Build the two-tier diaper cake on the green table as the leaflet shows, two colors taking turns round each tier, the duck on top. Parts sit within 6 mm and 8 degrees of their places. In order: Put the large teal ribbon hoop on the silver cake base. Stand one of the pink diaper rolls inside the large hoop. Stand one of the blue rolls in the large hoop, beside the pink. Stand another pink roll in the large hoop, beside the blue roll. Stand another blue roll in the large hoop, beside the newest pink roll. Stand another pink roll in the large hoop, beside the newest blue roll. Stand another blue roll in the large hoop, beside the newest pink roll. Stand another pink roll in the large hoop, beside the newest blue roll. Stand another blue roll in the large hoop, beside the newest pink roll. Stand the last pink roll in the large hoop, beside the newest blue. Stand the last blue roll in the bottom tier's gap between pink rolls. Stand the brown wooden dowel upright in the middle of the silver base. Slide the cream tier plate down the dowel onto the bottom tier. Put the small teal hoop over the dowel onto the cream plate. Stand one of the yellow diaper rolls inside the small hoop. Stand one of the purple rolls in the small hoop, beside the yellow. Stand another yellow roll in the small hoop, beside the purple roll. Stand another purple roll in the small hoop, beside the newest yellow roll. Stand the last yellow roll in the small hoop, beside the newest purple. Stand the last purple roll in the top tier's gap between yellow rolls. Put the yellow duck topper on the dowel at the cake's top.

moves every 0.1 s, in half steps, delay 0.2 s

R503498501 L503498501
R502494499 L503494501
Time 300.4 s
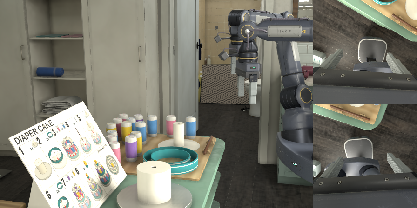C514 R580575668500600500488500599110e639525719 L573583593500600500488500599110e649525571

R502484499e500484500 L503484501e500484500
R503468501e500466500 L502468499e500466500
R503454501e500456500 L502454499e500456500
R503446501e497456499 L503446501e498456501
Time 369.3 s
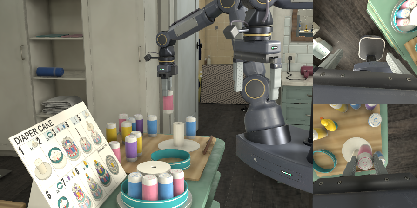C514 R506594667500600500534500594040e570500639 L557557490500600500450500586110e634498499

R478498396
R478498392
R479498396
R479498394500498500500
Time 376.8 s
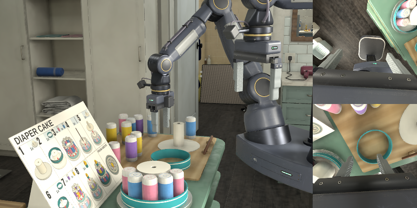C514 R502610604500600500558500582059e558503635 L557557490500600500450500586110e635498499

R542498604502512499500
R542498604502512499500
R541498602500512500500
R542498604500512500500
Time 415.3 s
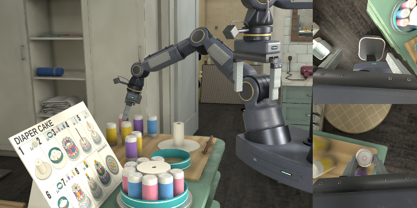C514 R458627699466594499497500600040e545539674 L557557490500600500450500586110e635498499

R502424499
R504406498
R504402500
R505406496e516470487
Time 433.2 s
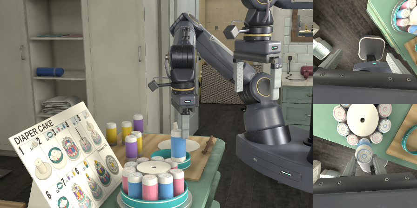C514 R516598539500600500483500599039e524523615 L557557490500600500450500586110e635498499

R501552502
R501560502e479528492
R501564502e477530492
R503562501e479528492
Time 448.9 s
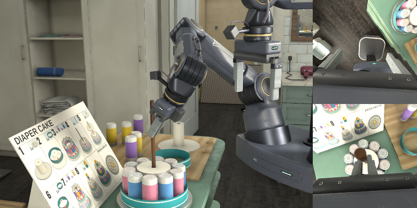C514 R493597536453584527550500586011e523528595 L557557490500600500450500586110e635498499

R503546501
R501544502
R501542502
R503538501
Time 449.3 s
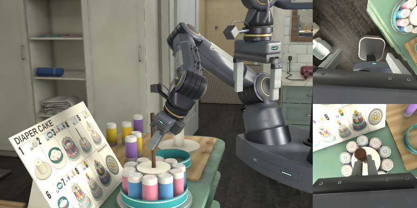C514 R493607536453584527550500586011e520532593 L557557490500600500450500586110e635499499

R503532501
R501522502
R501510502
R503502501
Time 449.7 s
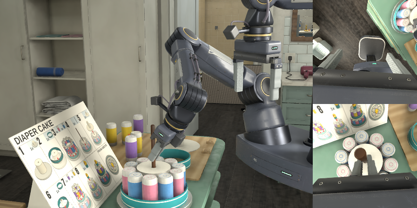C514 R493615536453584527550500586011e519535592 L557557490500600500450500586110e635499499

hold
hold
R501498502500500500516
hold
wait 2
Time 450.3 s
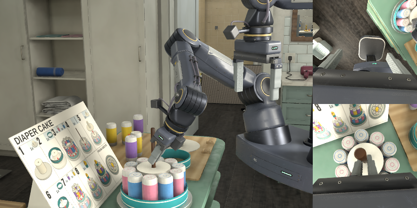C514 R493616536453584527550500586011e519535592 L557557490500600500450500586110e635499499

hold
hold
R513478495
R525454487500500500537e509486496
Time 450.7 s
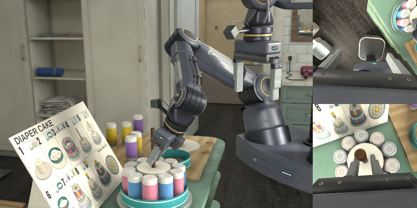C514 R493616536453584527550500586027e519535592 L557557490500600500450500586110e635499499

R534428483e516476497
R533410486499500498500e523466503
R524398496496500495500e527460517
R514400513495502493500e523460534
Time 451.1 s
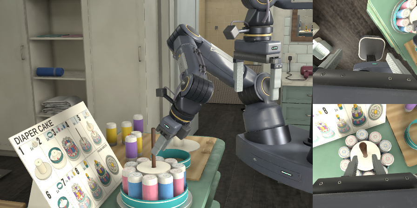C514 R499602533454584527550500587049e522529592 L557557490500600500450500586110e635498499

R514418542496500491500
R515442570495500489500
R516476593493502490500
R517502601493502488500e525470605
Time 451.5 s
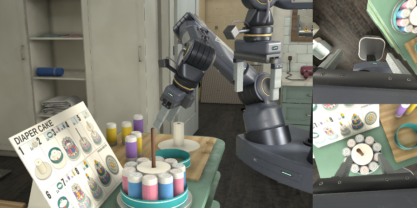C514 R502584540459588524550500586064e527520604 L557557490500600500450500586110e635499499

R518516608493500488500e532474606
R517522606495500487500
R517524606495502487500
R518524603493502488500
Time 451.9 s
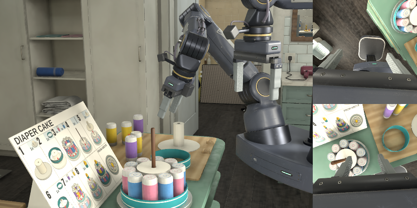C514 R505587563467592519551500586064e535513627 L557557490500600500450500586110e635498499

R516522604493500488500
R516522604493500488500
R517522606495502487500
R519522607495502487500
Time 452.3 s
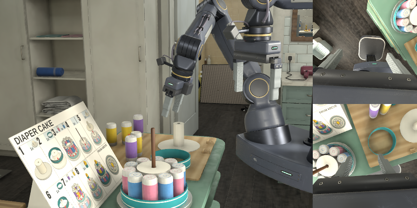C514 R507592582474596515551501586064e550507639 L557557490500600500450500586110e635498499

R518522603493500490500
R516522604493500490500
R517522606493500488500
R517522606493500488500
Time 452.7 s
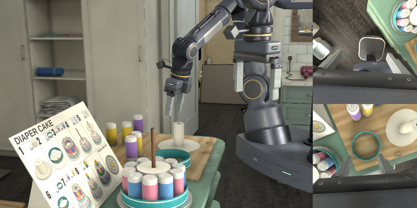C514 R511598608484598509552500585064e578497636 L557557490500600500450500586110e634498499

R518524608495500487500
R517524606495500489500
R517524606495500489500
R519524605495500489500
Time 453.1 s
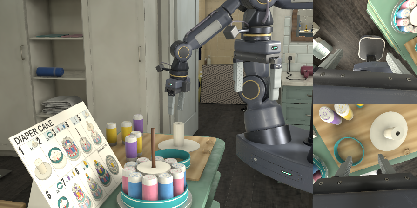C514 R514603630493600504552501585064e581496633 L557557490500600500450500586110e634498499

R517526595496500491500
R516530584498500494500
R513528562498500496500
R508524538
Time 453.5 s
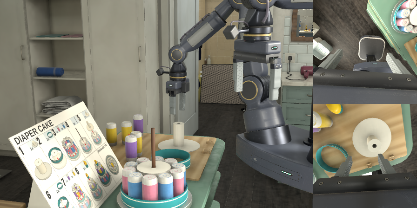C514 R517609651499600500553500585064e575498637 L557557490500600500450500586110e634498499

R504514516
hold
hold
R502498499
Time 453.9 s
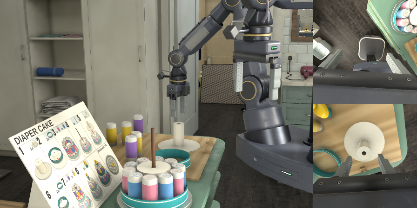C514 R518612656500600500553500585064e572499639 L557557490500600500450500586110e634498499

hold
hold
R502500499
R504500498
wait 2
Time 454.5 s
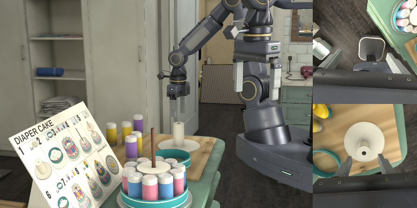C514 R518613656500600500553500585064e572499639 L557557490500600500450500586110e634498499

hold
R501518497
R500540496
R499558498
R500562500
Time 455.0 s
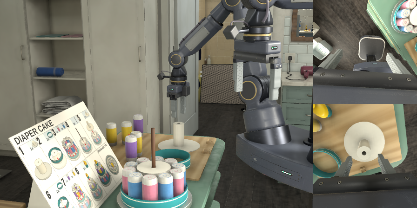C514 R518615655500600500553500585064e570501642 L557557490500600500450500586110e634498499

R502554499
R504538498e481520526
R502518499
R503504501
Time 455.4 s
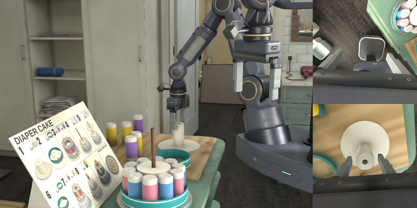C514 R518628655500600500553500585064e563506648 L556557490500600500450500586110e634498499

hold
R503498501501500502460
R503498501500500500460
R502498499500500500460
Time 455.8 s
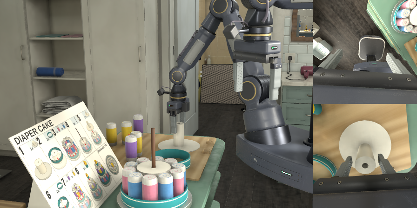C514 R518629655500600500553500585064e563506649 L557557490500600500450500586110e634499499

R502498499500500500460
R502498499500500500460
R502498499500500500490
R502498499500500500490
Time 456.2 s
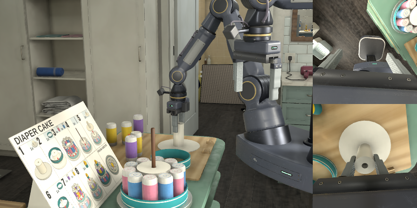C514 R518629655500600500553500585043e563506649 L557557490500600500450500586110e634499499

R503498501500500500490
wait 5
R502478499
R502454499
R504422498
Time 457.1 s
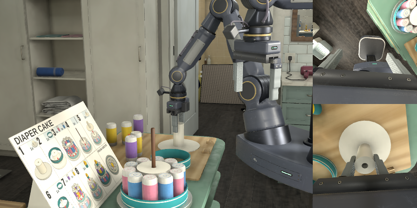C514 R518629655500600500553500585043e563506648 L557557490500600500450500586110e634499499

R503402492500498500500
R498400470500492500500
R491408447498488501500
R486424426500486500500
